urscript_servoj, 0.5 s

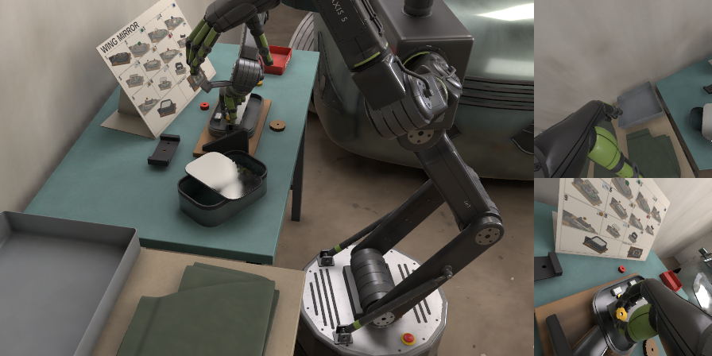R joints 95 22 -114 102 -107 101 -26, 456 -153 894, -1 -1 -100, 30 -96 1, 16, tips 13 33 124, 24 63 125, 5 65 125, -10 43 56, -22 41 51. L joints 126 54 -69 74 84 -110 19, 460 382 1353, 0 0 -100, -100 0 0, 96, tips 15 12 123, 21 -106 124, 4 -106 125, -13 -107 122, -28 -104 102. Torso joints 427. Base. Camera 480 1217 1791, -7 -77 -63, -100 9 1
servoj([1.6514, 0.3755, -1.9861, 1.7778, -1.8606, 1.7708, -0.4586]) # right
rq_move(213) # right
set_thumb([0.013, 0.033, 0.124]) # right
set_index([0.024, 0.063, 0.125]) # right
set_middle([0.005, 0.065, 0.125]) # right
set_ring([-0.010, 0.043, 0.056]) # right
set_little([-0.022, 0.041, 0.051]) # right
servoj([2.2054, 0.9464, -1.1959, 1.2945, 1.4599, -1.9199, 0.3276]) # left
rq_move(0) # left
set_thumb([0.015, 0.012, 0.123]) # left
set_index([0.021, -0.106, 0.124]) # left
set_middle([0.004, -0.106, 0.125]) # left
set_ring([-0.013, -0.107, 0.122]) # left
set_little([-0.028, -0.104, 0.102]) # left
set_torso([0.427])
set_base([0.000, 0.000, 0.0000])

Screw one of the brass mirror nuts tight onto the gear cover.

servoj([1.6782, 0.2726, -2.0408, 1.5057, -1.5083, 1.7923, -0.1307]) # right
rq_move(252) # right
set_thumb([0.019, 0.055, 0.116]) # right
set_index([0.023, 0.054, 0.122]) # right
set_middle([0.005, 0.053, 0.120]) # right
servoj([2.2033, 0.9490, -1.1952, 1.2995, 1.4611, -1.9191, 0.3302]) # left
set_base([0.000, 0.000, 0.0001])
